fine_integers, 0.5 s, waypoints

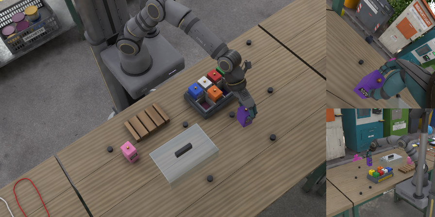R 589 163 133, 0 0 -100, 99 -12 0, 45, tips 13 10 104, 20 67 105, 6 67 105. Base. Camera 1025 -375 1285, -47 23 -85, 57 81 -10
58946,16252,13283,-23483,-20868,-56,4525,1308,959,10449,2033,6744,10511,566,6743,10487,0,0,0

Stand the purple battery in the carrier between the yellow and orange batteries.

48703,18684,21319,-22354,-22019,-27,3078,1396,2377,10261,1976,6014,10427,540,6015,10318,-1,12,2
